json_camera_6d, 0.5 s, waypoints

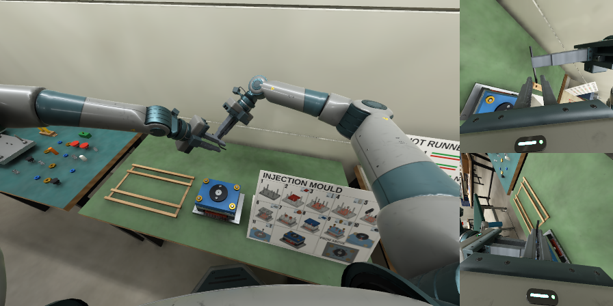R -56 -67 658, -65 70 31, 63 26 73, 4. L -41 -28 629, 64 24 73, 64 -70 -32, 22. Base. Camera 1550, 0 -67 -74
{"right": {"position": [-0.056, -0.067, 0.658], "rotation": [-0.425, -0.668, 0.611, 0.632, 0.264, 0.729], "gripper": 0.004}, "left": {"position": [-0.041, -0.028, 0.629], "rotation": [-0.432, -0.672, 0.601, 0.638, -0.699, -0.323], "gripper": 0.022}, "base": [0.000, 0.000, 0.000]}

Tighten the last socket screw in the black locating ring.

{"right": {"position": [-0.056, -0.066, 0.658], "rotation": [-0.424, -0.669, 0.610, 0.631, 0.265, 0.729], "gripper": 0.000}, "left": {"position": [-0.053, -0.031, 0.617], "rotation": [-0.432, -0.672, 0.602, 0.640, -0.698, -0.320], "gripper": 0.022}, "base": [0.000, 0.000, 0.000]}
